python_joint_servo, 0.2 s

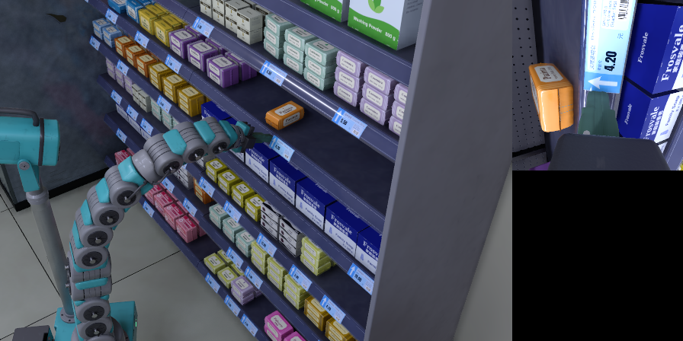R joints -16 3 1 12 20 21 72, 611 247 1065, 71 53 -46, -41 -23 -88, 0. Torso joints 203. Camera 422 -1173 2080, 8 78 -62, 99 -11 -1
arm.servo_j([-0.276, 0.050, 0.021, 0.217, 0.349, 0.366, 1.256])
arm.gripper.move(0.000)
torso.move(0.203)

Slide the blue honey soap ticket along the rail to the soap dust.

arm.servo_j([-0.257, 0.064, 0.054, 0.205, 0.328, 0.376, 1.198])
